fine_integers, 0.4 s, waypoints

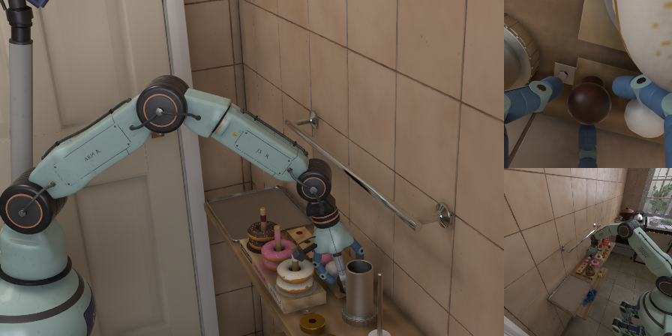R 613 -168 37, 23 -6 -97, 14 99 -3, 50, tips 0 -33 147, 29 16 147, -29 16 147. Base. Camera 233 -1442 903, 14 90 -40, 98 -18 -7
61345,-16824,3718,2060,28985,-628,5015,0,-3292,14685,2874,1625,14688,-2906,1625,14685,0,0,0

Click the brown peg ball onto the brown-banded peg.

61334,-16818,3728,2060,28986,-628,2188,0,-2210,14685,2016,1118,14692,-2053,1181,14687,5,-25,1
